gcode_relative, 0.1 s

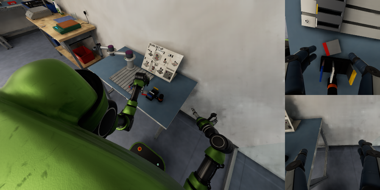R 540 -149 1002, 82 0 -57, 0 -100 0, 126, tips 0 -75 146, 12 74 147, -12 74 147. L 571 375 877, 1 5 -100, 100 2 1, 83, tips 0 51 146, 12 -49 147, -12 -49 147. Base. Camera 90 43 1628, 45 33 -83, 59 -80 0

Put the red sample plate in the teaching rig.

T2 G91 G1 X0.3 Y-0.3 Z-0.3 A0.0 B0.0 C0.0 S83.2
